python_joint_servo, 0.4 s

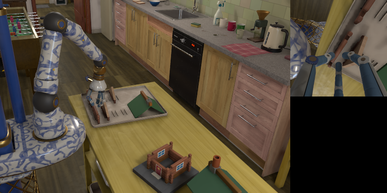R joints -49 15 -23 127 13 46 21, 333 168 94, -12 1 -99, 99 -7 -12, 24, tips 0 -20 147, 17 9 147, -17 10 147. Torso joints 533. Base. Camera -30 -1207 900, 38 79 -47, 91 -41 4
arm.servo_j([-0.863, 0.257, -0.404, 2.225, 0.232, 0.801, 0.365])
arm.gripper.move(0.024)
arm.move_thumb(0.000, -0.020, 0.147)
arm.move_index(0.017, 0.009, 0.147)
arm.move_middle(-0.017, 0.010, 0.147)
torso.move(0.533)
base.move(0.000, 0.000, 0.000)

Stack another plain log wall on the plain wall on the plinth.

arm.servo_j([-0.854, 0.274, -0.397, 2.230, 0.248, 0.779, 0.350])
arm.move_thumb(0.000, -0.019, 0.146)
arm.move_index(0.017, 0.010, 0.147)
arm.move_middle(-0.017, 0.010, 0.146)
